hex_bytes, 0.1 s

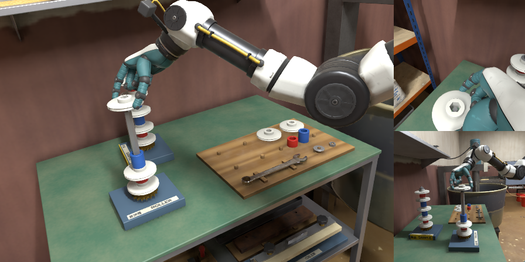R -184 252 678, -44 79 -43, -69 0 72, 51, tips 17 1 125, 15 89 125, 6 45 62, -10 43 56, -22 42 51. Base. Camera 544, -5 46 89, 99 10 0

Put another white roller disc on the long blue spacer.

7C47FE848800800800A0A800800800800800800800800800800800800800800800800800800
